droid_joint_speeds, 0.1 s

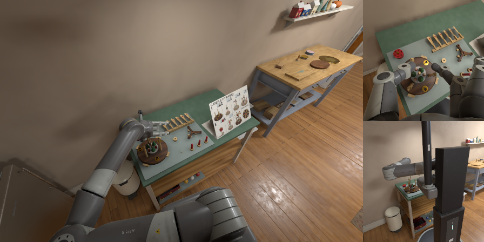R joints -86 93 -90 122 85 61 54, 630 115 252, 59 -27 -76, -34 -94 6, 39, tips 0 -32 176, 30 120 161, 0 30 178, -30 119 162. Torso joints 847. Base. Camera 13 130 956, 64 -24 -73, -35 -94 0

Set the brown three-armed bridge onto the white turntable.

[0.64, -0.31, 0.18, 0.09, 0.65, 0.24, -1.72, 0.74, 0.000, 0.000, 0.000, 0.000, 0.000, 0.000, 0.000, 0.000, 0.000, 0.000, 0.000, 0.000, -0.003, 0.000, 0.000, 0.00]
